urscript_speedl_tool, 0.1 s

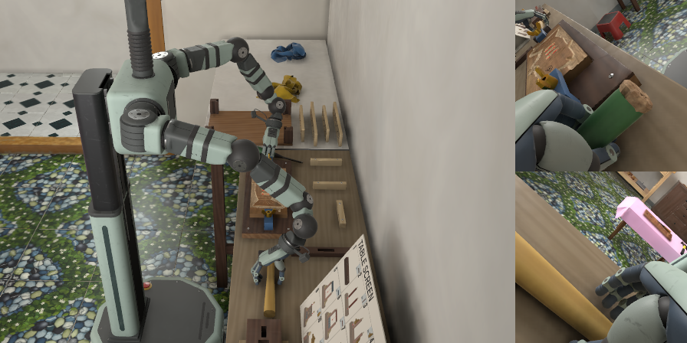R 34 1200 1262, -1 98 -18, -100 0 4, 50, tips 12 10 104, 17 75 105, 3 70 104, -10 65 102. L 25 1201 1960, -19 98 0, 3 1 100, 0, tips 12 -36 102, 17 -48 103, 4 -46 103, -10 -49 101. Base. Camera 1217, 0 54 84, 100 0 0

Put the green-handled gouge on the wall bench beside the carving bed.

speedl(in_tool([0.000, 0.000, 0.000, 0.00, 0.00, 0.00]), a=5) # right
rq_move(100) # right
set_thumb([0.000, 0.000, 0.000]) # right
set_index([-0.001, -0.012, 0.002]) # right
set_middle([-0.002, -0.021, 0.003]) # right
set_ring([0.000, 0.000, 0.000]) # right
speedl(in_tool([0.000, 0.000, 0.000, 0.00, 0.00, 0.00]), a=5) # left
rq_move(255) # left
set_thumb([0.006, 0.013, -0.001]) # left
set_index([-0.001, -0.015, -0.003]) # left
set_middle([0.000, 0.000, 0.000]) # left
set_ring([0.000, -0.012, 0.001]) # left
set_base([0.000, 0.000, 0.00])
